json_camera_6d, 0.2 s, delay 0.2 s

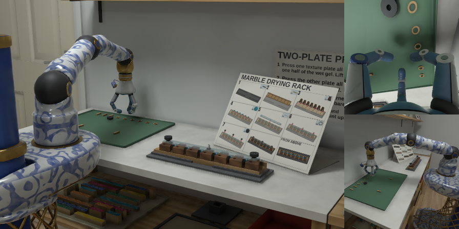R -204 -8 2151, 0 97 25, 98 -5 20, 38, tips 0 -27 132, 24 14 132, -23 14 132. Base. Camera 597, -1 -97 -26
{"arm": {"position": [-0.204, -0.008, 2.151], "rotation": [-0.206, -0.244, 0.948, 0.979, -0.054, 0.199], "gripper": 0.038, "thumb": [0.000, -0.027, 0.132], "index": [0.024, 0.014, 0.132], "middle": [-0.023, 0.014, 0.132]}, "base": [0.000, 0.000, 0.000]}

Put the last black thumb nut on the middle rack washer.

{"arm": {"position": [-0.203, -0.008, 2.151], "rotation": [-0.203, -0.248, 0.947, 0.979, -0.052, 0.196], "gripper": 0.038, "thumb": [0.000, -0.026, 0.132], "index": [0.023, 0.014, 0.132], "middle": [-0.023, 0.014, 0.132]}, "base": [0.000, 0.009, 0.000]}
